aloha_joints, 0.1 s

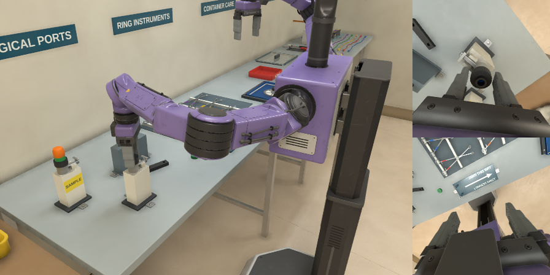R joints 155 48 69 104 84 140 -157, 358 -198 423, 0 0 -100, -34 -94 0, 94. L joints 136 75 47 105 -45 -108 86, 467 405 161, 0 0 -100, -44 90 0, 48. Torso joints 719. Base. Camera -119 1047 671, 41 -78 -47, -89 -46 0
[2.375, 1.306, 0.815, 1.825, -0.779, -1.888, 1.504, 0.51, 2.711, 0.843, 1.206, 1.821, 1.472, 2.436, -2.747, 1.00, 0.719, 0.000, 0.000, 0.000]

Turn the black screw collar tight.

[2.437, 1.286, 0.736, 1.821, -0.771, -1.857, 2.075, 0.51, 2.710, 0.843, 1.206, 1.821, 1.472, 2.435, -2.746, 1.00, 0.719, 0.000, 0.000, 0.001]
